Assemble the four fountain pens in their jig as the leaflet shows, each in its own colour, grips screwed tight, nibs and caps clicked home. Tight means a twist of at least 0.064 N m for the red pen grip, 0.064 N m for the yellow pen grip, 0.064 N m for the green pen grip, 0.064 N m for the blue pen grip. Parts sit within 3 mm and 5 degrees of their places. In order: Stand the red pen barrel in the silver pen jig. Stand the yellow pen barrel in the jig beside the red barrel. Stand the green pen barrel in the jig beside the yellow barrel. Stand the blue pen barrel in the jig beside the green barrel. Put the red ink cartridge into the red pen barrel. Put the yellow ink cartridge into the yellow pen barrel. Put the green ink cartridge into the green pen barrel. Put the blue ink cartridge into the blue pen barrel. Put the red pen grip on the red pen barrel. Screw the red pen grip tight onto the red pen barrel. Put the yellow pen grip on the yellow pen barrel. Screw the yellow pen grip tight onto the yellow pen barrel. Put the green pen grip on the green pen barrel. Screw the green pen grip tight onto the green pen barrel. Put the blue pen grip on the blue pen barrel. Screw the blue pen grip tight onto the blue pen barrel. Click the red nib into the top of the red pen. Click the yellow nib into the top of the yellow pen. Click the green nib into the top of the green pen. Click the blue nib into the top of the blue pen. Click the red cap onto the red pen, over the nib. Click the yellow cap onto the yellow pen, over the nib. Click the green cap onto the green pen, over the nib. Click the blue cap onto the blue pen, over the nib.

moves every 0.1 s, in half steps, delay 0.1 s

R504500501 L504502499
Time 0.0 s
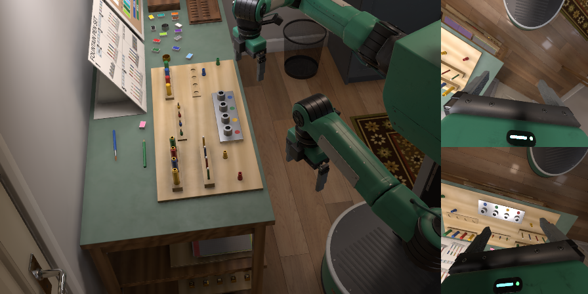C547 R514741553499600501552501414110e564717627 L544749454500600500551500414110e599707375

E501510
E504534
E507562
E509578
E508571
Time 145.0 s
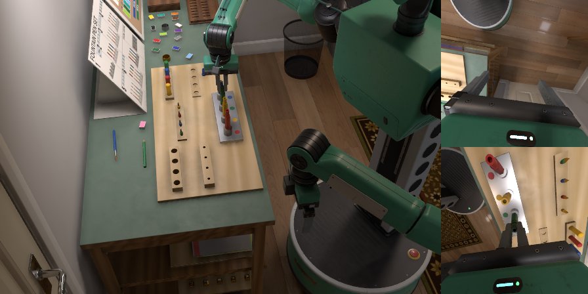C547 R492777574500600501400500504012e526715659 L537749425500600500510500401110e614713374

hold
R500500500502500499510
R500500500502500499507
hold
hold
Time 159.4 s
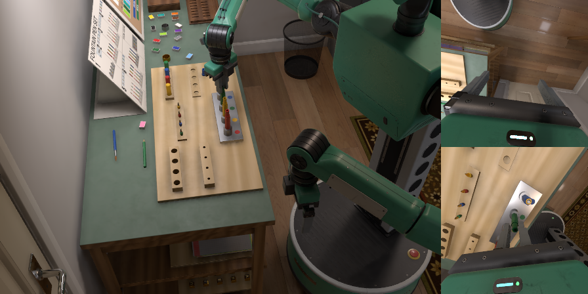C547 R492777574500600502563499578018e526715659 L537749425500600500510500401110e614713374

R502498499499378498500
R502498499500406500482
R502498501500452500500
hold
hold
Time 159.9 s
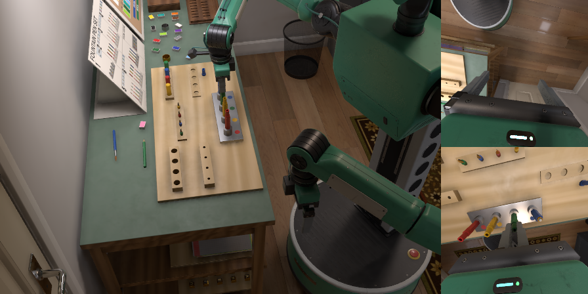C547 R492777574500600502491498600011e526715659 L537749425500600500510500401110e614713374

R504498499500526500500
R504498499501574502500
R502498499501608502500
R502498501501618502500
R502498499501620502500
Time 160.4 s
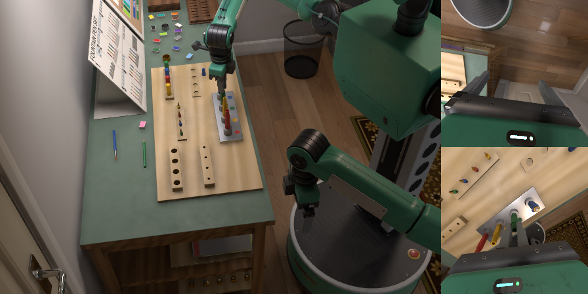C547 R492777574500600502546498589011e526715659 L537749425500600500510500401110e614713374

R502498499501622504500
R502498499503622503500
R502498499501620502500
R502498499501620502500
R502498501501620502500
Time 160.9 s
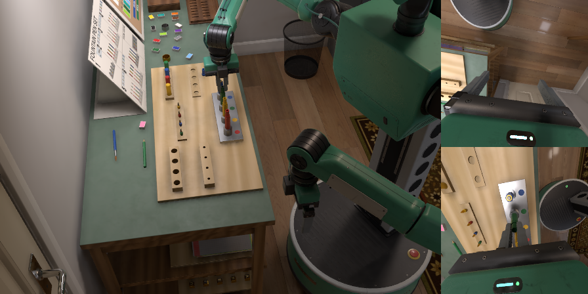C547 R492777574500600502600500499011e526715659 L537749425500600500510500401110e614713374

R502498501501620504500
R502498501503622503500
R500498500502620501500
R500498500501620502500
R502498501501620504500
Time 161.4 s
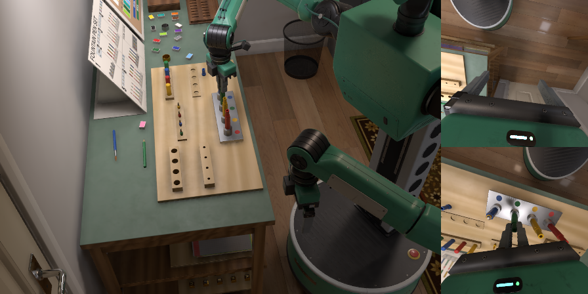C547 R492777573501600502545501411011e526715659 L537749425500600500510500401110e614713374

R502498501501622504500
R502498501501620502500
R501498502502620501500
R501498502502620501500
R502498501503622503500
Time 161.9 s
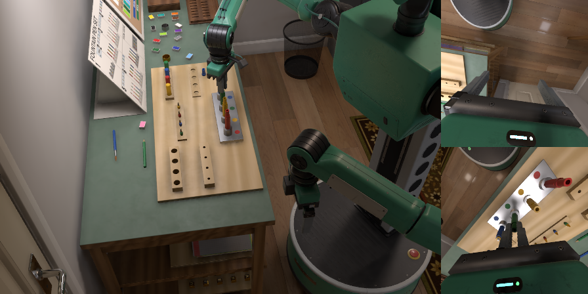C547 R492777573501600502441502420011e526715659 L537749425500600500510500401110e614713374

R502498501503622503500
R502498501501620502500
R502498499501594502500
R503498497501548502500
hold
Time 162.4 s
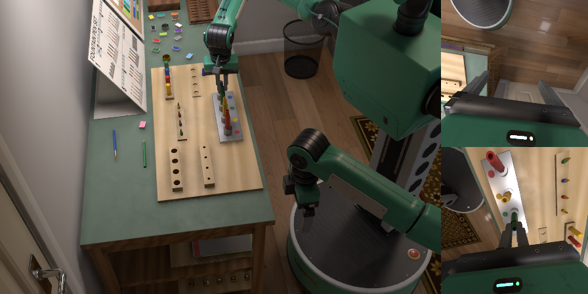C547 R492777574500600502400500503012e526714659 L537749425500600500510500401110e614713374

hold
hold
R501498498500486500500
R501498498499474498500
R501498498498480499500
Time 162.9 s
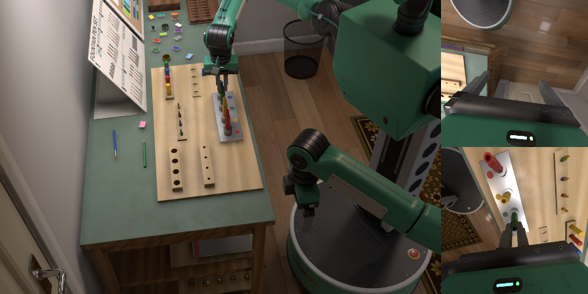C547 R492777574500600503400500499011e526715659 L537749425500600500510500401110e614713374

R504498499498492501513
hold
hold
hold
R502494499
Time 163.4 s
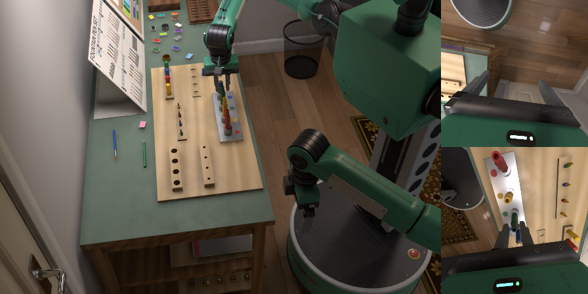C547 R492777574500600502400500493024e526715659 L537749425500600500510500401110e614713374

R502474499
R502450499
R502428499
R502414499
R502406499
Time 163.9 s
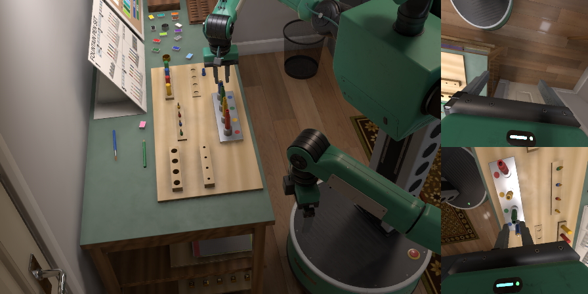C547 R492766573500600502400500493024e526714659 L537749425500600500510500401110e614713374

R502412501
R502444501e483514490
Re490508493
hold
hold
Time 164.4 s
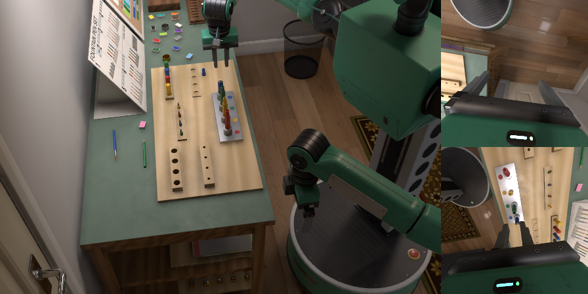C547 R492751574500600502400500493024e524715658 L537749425500600500510500401110e614713374

R502498499
R501498502500498500500
R499496504501494502500
R496496507502490501500
R491496513502484499500
R488496516502478499500
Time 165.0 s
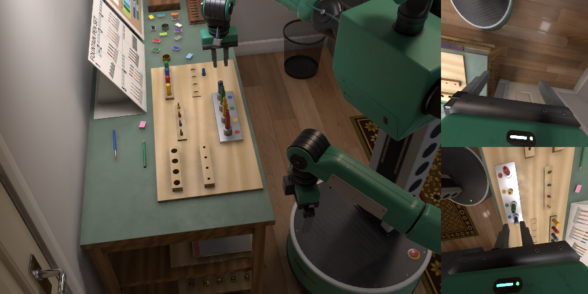C547 R491751574500600502401500489024e525715658 L537749425500600500510500401110e614713374

R486494523502472501500
R481494528502468501500
R478494533502464499500e513486511
R477492538502460499500e516490512
R477492542502458499500e518494513
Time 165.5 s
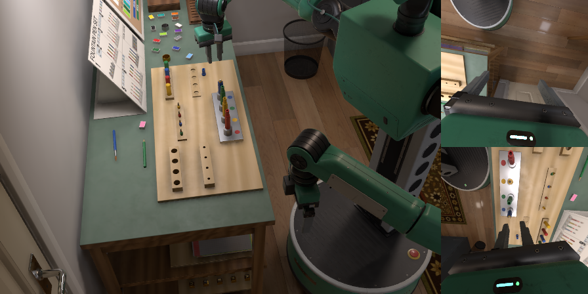C547 R486750581499600504407501463024e528710660 L537749425500600500510500401110e614713374

R476492548502456499500e523490516
R476496553502452499500e525494516
R479496556502452499500e527492513
R480498560501452498500e529494515
R482498561501450498500e532496516
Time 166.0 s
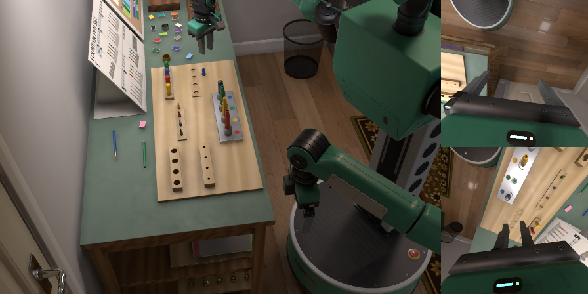C547 R480749594498600505430502429024e536707665 L537749425500600500510500401110e614713374

R485502563499450498500e534498515
R489502563499452498500e534504515
R493504562499456498500e531504512
R494506558499458498500e531508514
R497510555498460499500e528510511
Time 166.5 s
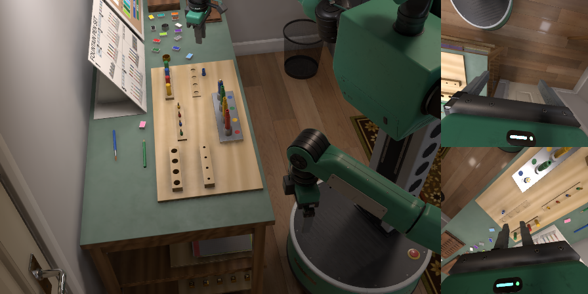C547 R475750611499600504467503406024e546707669 L537749425500600500510500401110e614713374

R498510551498462499500e526508509
R501510546498466499500e523506508
R503508539498472499500e519512507
R503508532498476499500e516512506
R503506526498482501500e514506504
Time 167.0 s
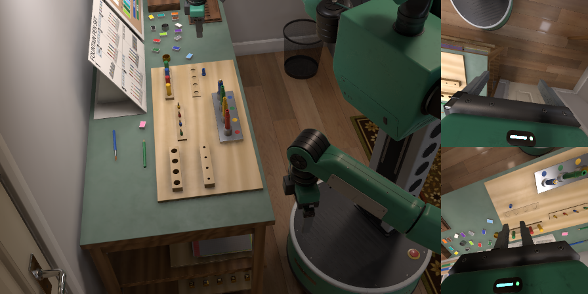C547 R475753624500600501499501400024e553709672 L537749425500600500510500401110e614713374

R506506519500486500500e509508504
R505500511500492500500e504502501
R503500503500496500500
hold
hold
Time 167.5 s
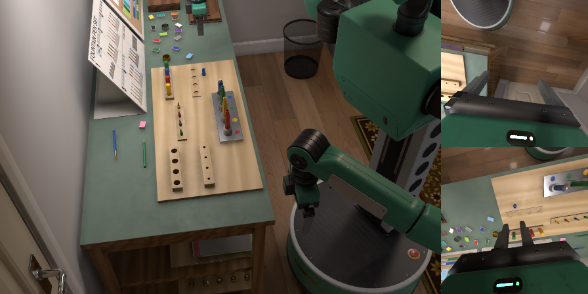C547 R475755629500600500510500400024e556710672 L537749425500600500510500401110e614713374

hold
hold
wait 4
R504530499
R504564499
R504590499
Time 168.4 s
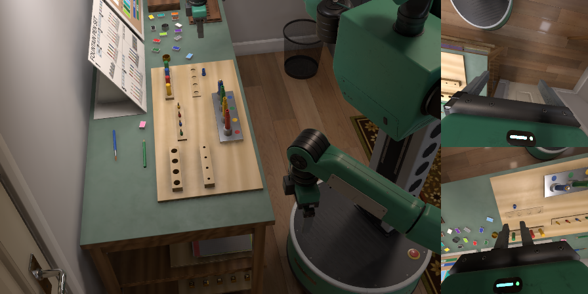C547 R475760628500600500510500400024e556710672 L537749425500600500510500401110e614713374

R503604497e494504500
R503610497
R504606499
R506592500
R504572499
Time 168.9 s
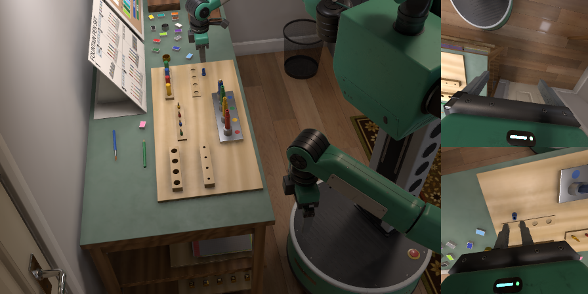C547 R475787628500600500510500400024e554710672 L537749425500600500510500401110e614713374

R504540499
hold
hold
R502496499
R500500500
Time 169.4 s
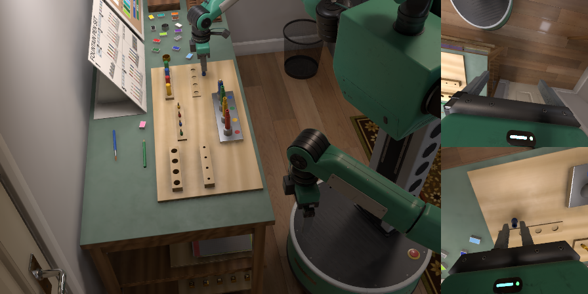C547 R475795628500600500510500400024e552709671 L537749425500600500510500401110e614713374

R500514500
R500526500
R499522498
R501512498
R504504499
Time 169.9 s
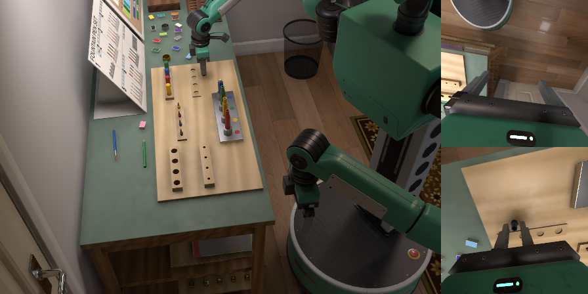C547 R475800628500600500510500401024e550710670 L537749425500600500510500401110e614713374

hold
hold
hold
R502498499501500502476
hold
hold
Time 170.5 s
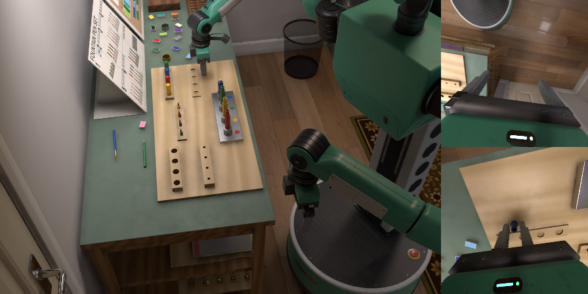C547 R475800628499600500510500400013e550710670 L537749425500600500510500401110e614713374

R502496499
R502490499e502508501
R502476499
R505466495500480500500
R508464485498442501500
